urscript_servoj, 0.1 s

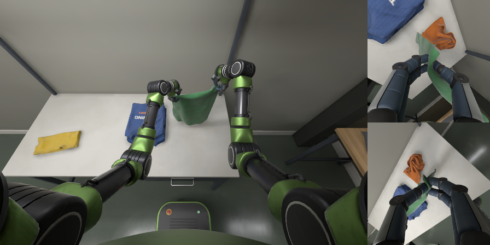R joints 2 31 92 29 -77 135, 728 -191 1230, 29 0 -96, -69 -69 -21, 0, tips 0 -8 145, 12 8 146, -12 5 143. L joints -11 26 83 27 -56 144, 725 44 1142, 29 -14 -95, 71 -63 31, 0, tips 0 11 146, 12 -6 147, -12 -5 147. Torso joints 839. Base. Head 0 57. Camera 106 0 1831, 54 0 -84, 0 -100 0
servoj([0.0351, 0.5326, 1.6135, 0.4984, -1.3491, 2.3642]) # right
rq_move(255) # right
set_thumb([0.000, -0.008, 0.145]) # right
set_index([0.012, 0.008, 0.146]) # right
set_middle([-0.012, 0.005, 0.143]) # right
servoj([-0.1904, 0.4532, 1.4409, 0.4653, -0.9774, 2.5127]) # left
rq_move(255) # left
set_thumb([0.000, 0.011, 0.146]) # left
set_index([0.012, -0.006, 0.147]) # left
set_middle([-0.012, -0.005, 0.147]) # left
set_torso([0.839])
set_base([0.000, 0.000, 0.0000])
set_head([0.0006, 1.0000])

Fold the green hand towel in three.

servoj([0.0350, 0.5100, 1.5340, 0.5115, -1.2367, 2.3169]) # right
set_thumb([0.000, 0.019, 0.128]) # right
set_index([0.012, -0.013, 0.135]) # right
set_middle([-0.012, -0.011, 0.135]) # right
servoj([-0.2030, 0.4582, 1.3277, 0.4551, -0.8609, 2.4699]) # left
set_thumb([0.000, -0.020, 0.127]) # left
set_index([0.012, 0.018, 0.133]) # left
set_middle([-0.012, 0.019, 0.133]) # left
